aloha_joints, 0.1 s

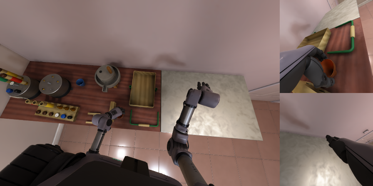R joints 11 0 111 -18 -89 25, 504 -319 1088, 0 0 -100, 87 -49 0, 29, tips 55 104 74, 30 143 97, 5 154 102, -20 143 101, -44 120 89. L joints -36 1 120 28 -57 -49, 234 202 879, 0 0 -100, -77 64 0, 56, tips 14 -11 124, 24 -81 125, 5 -82 125, -13 -75 122, -34 -75 109. Torso joints 718. Base. Camera 210 13 1722, 30 8 -95, 26 -97 0
[-0.630, 0.010, 2.097, 0.483, -0.994, -0.854, 0.58, 0.014, -0.011, 0.124, 0.024, -0.081, 0.125, 0.005, -0.082, 0.125, -0.013, -0.075, 0.122, -0.034, -0.075, 0.109, 0.197, -0.006, 1.932, -0.306, -1.547, 0.431, 0.31, 0.055, 0.104, 0.074, 0.030, 0.143, 0.097, 0.005, 0.154, 0.102, -0.020, 0.143, 0.101, -0.044, 0.120, 0.089, 0.718, 0.000, 0.000, 0.000]

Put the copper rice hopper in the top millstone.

[-0.633, 0.010, 2.107, 0.481, -1.001, -0.849, 0.42, 0.016, -0.028, 0.122, 0.023, -0.070, 0.124, 0.005, -0.076, 0.124, -0.013, -0.075, 0.122, -0.034, -0.075, 0.109, 0.197, -0.006, 1.932, -0.306, -1.547, 0.431, 0.30, 0.055, 0.104, 0.074, 0.030, 0.143, 0.097, 0.005, 0.153, 0.102, -0.020, 0.145, 0.097, -0.044, 0.122, 0.085, 0.718, 0.000, 0.000, 0.000]
